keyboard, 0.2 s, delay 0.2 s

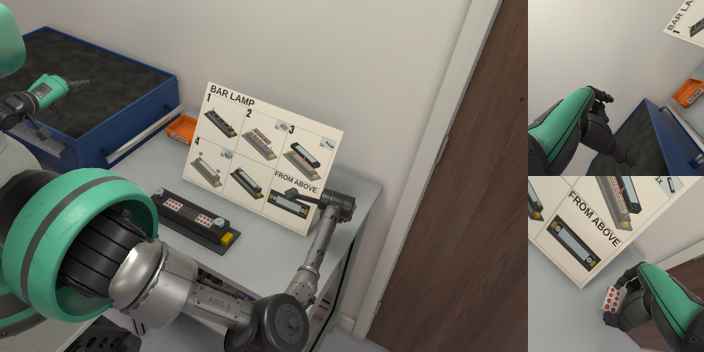R 207 865 764, 1 100 0, 31 0 95, 27, tips 15 17 124, 16 74 125, 6 45 62, -10 42 56, -22 42 51. L -478 694 1041, 13 71 69, -54 64 -55, 72, tips 15 12 123, 15 -106 124, 6 -44 75, -10 -40 66, -21 -39 60. Base. Camera 939, 3 67 74, 100 -5 0

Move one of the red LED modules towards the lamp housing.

R> a11 r2 s4 q8 x15 L> x1
